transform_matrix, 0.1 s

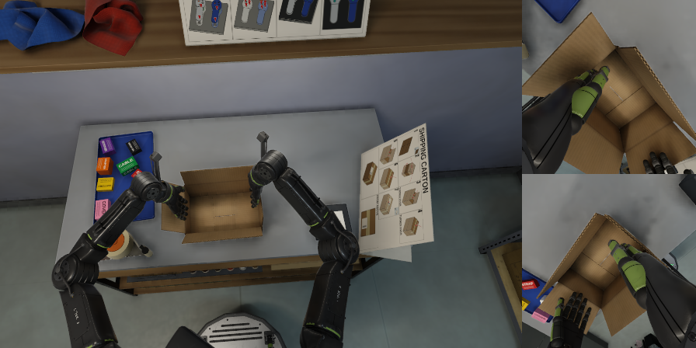R 560 -50 261, 2 88 -48, 9 -48 -87, 30, tips 55 104 74, 27 144 97, 4 154 102, -18 145 97, -40 122 85. L 557 51 199, 5 -88 -47, -7 -47 88, 29, tips 55 -104 74, 26 -143 97, 5 -153 102, -17 -145 97, -40 -123 85. Base. Camera 122 -106 1237, 44 -4 -90, -7 -100 1
right matrix: 0.996 0.088 0.016 0.560 0.028 -0.477 0.878 -0.050 0.085 -0.874 -0.478 0.261; gripper: 0.030; thumb: 0.055 0.104 0.074; index: 0.027 0.144 0.097; middle: 0.004 0.154 0.102; ring: -0.018 0.145 0.097; little: -0.040 0.122 0.085
left matrix: 0.996 -0.073 0.055 0.557 0.014 -0.469 -0.883 0.051 0.090 0.880 -0.466 0.199; gripper: 0.029; thumb: 0.055 -0.104 0.074; index: 0.026 -0.143 0.097; middle: 0.005 -0.153 0.102; ring: -0.017 -0.145 0.097; little: -0.040 -0.123 0.085
base: 0.000 0.000 0.000

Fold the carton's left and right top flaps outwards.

right matrix: 0.996 0.088 0.016 0.560 0.028 -0.476 0.879 -0.076 0.085 -0.875 -0.477 0.259; gripper: 0.029; index: 0.027 0.143 0.096; middle: 0.004 0.153 0.102; ring: -0.017 0.145 0.098; little: -0.040 0.123 0.084
left matrix: 0.996 -0.073 0.056 0.557 0.015 -0.470 -0.882 0.055 0.091 0.880 -0.467 0.178; gripper: 0.030; thumb: 0.056 -0.103 0.074; index: 0.026 -0.144 0.097
